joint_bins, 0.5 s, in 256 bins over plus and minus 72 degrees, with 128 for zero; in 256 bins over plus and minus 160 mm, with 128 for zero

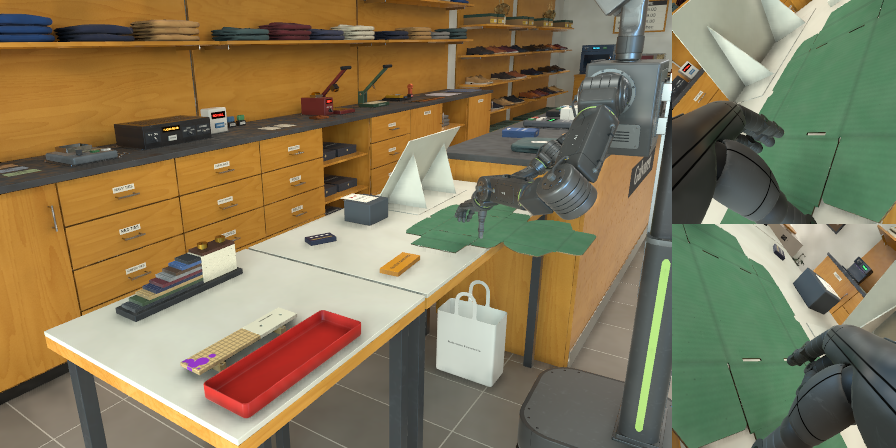R joints 21 75 -67 125 12 -21 46, 372 -206 861, 16 13 -98, 75 63 21, 60, tips 13 -11 103, 13 88 104, 5 36 63, -9 34 57, -18 33 51. L joints -4 57 -31 123 43 -34 0, 387 174 860, 15 -14 -98, -70 68 -21, 81, tips 13 11 103, 18 -89 104, 4 -89 105, -11 -90 102, -24 -88 86. Torso joints 790. Base. Camera -145 1663 1372, 54 -78 -31, -83 -56 -3

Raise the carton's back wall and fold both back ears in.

128 128 128 128 128 128 128 191 128 128 128 128 128 128 128 128 128 128 128 128 128 128 128 128 128 128 128 128 128 128 193 128 128 128 125 128 128 129 170 97 130 173 92 132 172 101 128 128 128 128
